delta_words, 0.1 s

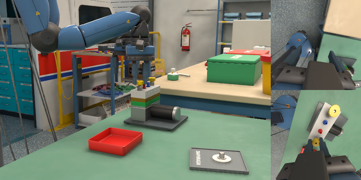R 16 186 1075, 0 100 0, 99 0 16, 25. L -42 195 1367, 0 100 0, 88 0 -47, 94. Base. Camera 347, 0 20 98, 100 0 0

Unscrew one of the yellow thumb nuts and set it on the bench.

R left 1 down 1 ccw 27 close 10 L right 0
